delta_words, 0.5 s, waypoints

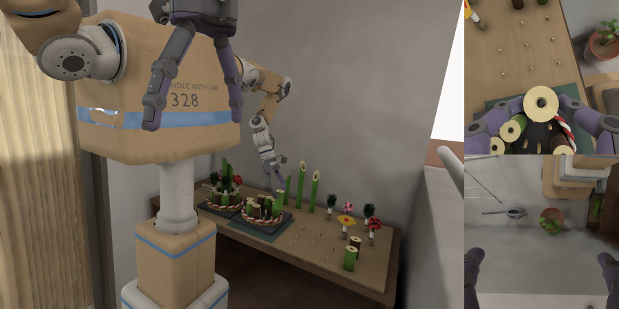R -35 25 310, 0 100 0, 59 0 81, 126, tips 0 -74 146, 0 74 147. L 212 381 966, 33 89 -33, -71 -1 -71, 31, tips 0 24 146, 0 -24 146. Base. Camera 560, 1 23 97, 100 -5 0

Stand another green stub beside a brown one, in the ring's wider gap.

R right 0 tipaway 0 L left 45 up 2 away 28 ccw 10 close 14t500492498i500513496 B500500500
